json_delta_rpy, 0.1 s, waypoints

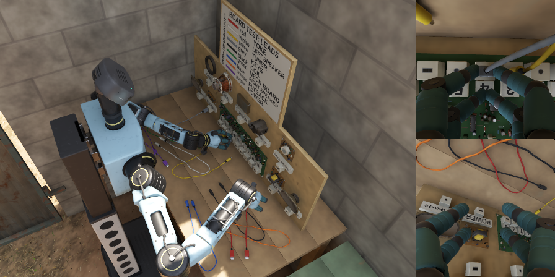R 416 -359 199, 41 24 -88, -50 86 0, 40, tips 18 -28 131, 19 28 131, -19 28 131, -19 -28 131. L 548 42 79, 90 3 -44, -3 100 0, 11, tips 18 14 130, 19 -13 130, -19 -4 131, -19 6 130. Base. Camera -48 -882 1318, 31 59 -75, 88 -47 0

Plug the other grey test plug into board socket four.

{"right": {"rotation": {"roll": -0.3, "pitch": -0.1, "yaw": -0.2}, "index": {"index_x": 0.0, "index_y": -0.3, "index_z": -0.1}, "middle": {"middle_x": 0.0, "middle_y": 0.3, "middle_z": 0.1}, "ring": {"ring_x": 0.0, "ring_y": -0.2, "ring_z": 0.0}}, "left": {"position": {"x": 11.6, "y": 0.6, "z": 0.0}, "rotation": {"roll": 0.0, "pitch": -0.2, "yaw": 0.0}, "grip": 0.00, "thumb": {"thumb_x": 0.0, "thumb_y": -19.0, "thumb_z": -9.0}, "index": {"index_x": 1.0, "index_y": 28.0, "index_z": -16.0}, "middle": {"middle_x": 0.0, "middle_y": 28.0, "middle_z": -19.0}, "ring": {"ring_x": 0.0, "ring_y": -27.0, "ring_z": -18.0}}}
